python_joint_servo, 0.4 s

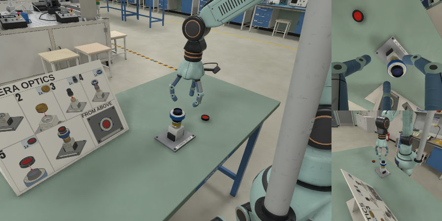R joints -32 2 117 -6 52 -92, 318 202 169, 0 1 -100, -60 80 1, 73, tips 0 -44 146, 38 22 146, -39 22 146. Torso joints 219. Base. Camera -250 598 551, 74 -40 -54, -45 -89 5
arm.servo_j([-0.558, 0.043, 2.038, -0.102, 0.905, -1.601])
arm.gripper.move(0.073)
arm.move_thumb(0.000, -0.044, 0.146)
arm.move_index(0.038, 0.022, 0.146)
arm.move_middle(-0.039, 0.022, 0.146)
torso.move(0.219)
base.move(0.000, 0.000, 0.000)

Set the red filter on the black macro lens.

arm.servo_j([-0.333, 0.059, 2.100, -0.070, 0.815, -2.150])
arm.move_thumb(0.000, -0.045, 0.146)
arm.move_index(0.039, 0.023, 0.146)
arm.move_middle(-0.038, 0.022, 0.146)
